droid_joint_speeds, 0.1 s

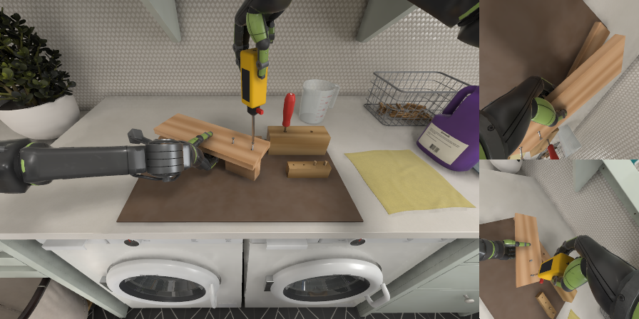R joints 125 19 -87 74 97 -83 34, 528 -23 311, 0 -4 -100, 91 41 -2, 35, tips 8 20 124, 24 69 125, 7 72 125, -10 43 56, -22 42 51. L joints 96 41 -103 115 -145 58 64, 590 92 93, 91 -42 2, -11 -18 98, 12, tips 15 -33 124, 22 -61 126, 4 -59 125, -13 -55 121, -27 -57 109. Torso joints 459. Base. Head 0 41. Camera 109 1 438, 75 0 -66, 0 -100 0

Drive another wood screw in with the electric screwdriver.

[-0.03, 0.01, -0.01, 0.04, -0.02, 0.03, 0.02, 0.79, 0.000, 0.000, 0.000, 0.000, 0.000, 0.000, 0.000, 0.000, 0.000, 0.000, 0.000, 0.000, 0.000, 0.000, 0.000, 0.00, 0.00, 0.00, 0.00, 0.00, 0.00, 0.00, 1.00, 0.000, 0.000, 0.000, 0.000, 0.000, 0.000, 0.000, 0.000, 0.000, 0.005, -0.009, 0.004, 0.000, 0.011, 0.000, 0.000, 0.000, 0.000, 0.00, 0.00, 0.00]
